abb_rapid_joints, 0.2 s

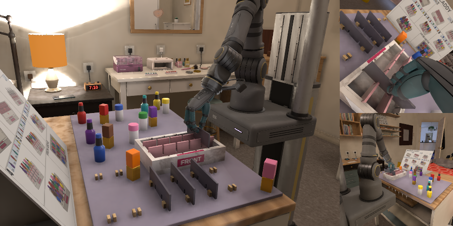R joints -30 5 8 128 -50 25 78, 398 209 87, -5 2 -100, 100 4 -5, 0, tips 13 33 104, 18 45 104, 4 45 104. Torso joints 471. Base. Camera 767 843 377, -38 -87 -32, -92 39 2
MoveAbsJ [-29.8,5.3,8.0,128.3,-49.9,25.1,77.6], vmax, fine, tool0;
g_MoveTo 0.0;
Set_thumb [13.2,33.4,104.4];
Set_index [18.0,45.4,104.2];
Set_middle [3.7,45.3,103.8];
Set_torso [470.9];
Set_base [0.0,0.0,0.0];

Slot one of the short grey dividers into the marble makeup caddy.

MoveAbsJ [-30.1,5.9,8.1,127.9,-50.6,25.8,77.8], vmax, fine, tool0;
Set_thumb [12.7,45.3,100.1];
Set_index [17.4,38.8,101.5];
Set_middle [3.9,40.5,101.5];
Set_base [0.0,-0.2,0.0];
